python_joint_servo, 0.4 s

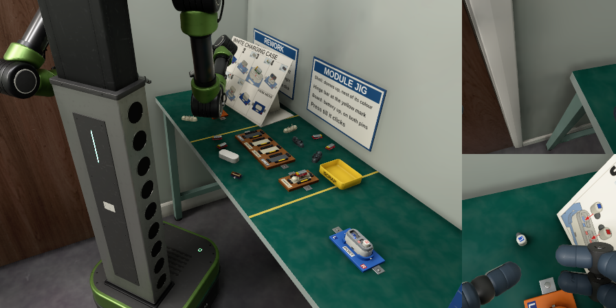R joints -17 6 105 50 -94 60, 534 39 931, 49 40 -77, 68 -73 5, 27, tips 0 -22 129, 12 21 130, -12 22 130. L joints 1 -59 141 30 -21 81, 305 269 948, 67 47 -58, 58 -82 0, 126, tips 0 75 145, 12 -74 147, -12 -74 147. Torso joints 645. Base. Camera -815 -770 1551, 75 37 -55, 45 -89 1
right.servo_j([-0.292, 0.103, 1.840, 0.870, -1.644, 1.042])
right.gripper.move(0.027)
right.move_thumb(0.000, -0.022, 0.129)
right.move_index(0.012, 0.021, 0.130)
right.move_middle(-0.012, 0.022, 0.130)
left.servo_j([0.017, -1.023, 2.460, 0.518, -0.374, 1.419])
left.gripper.move(0.126)
left.move_thumb(0.000, 0.075, 0.145)
left.move_index(0.012, -0.074, 0.147)
left.move_middle(-0.012, -0.074, 0.147)
torso.move(0.645)
base.move(0.000, 0.000, 0.000)

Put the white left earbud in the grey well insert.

right.servo_j([-0.418, 0.209, 1.475, 0.773, -1.446, 0.677])
left.servo_j([0.012, -1.023, 2.460, 0.510, -0.371, 1.429])
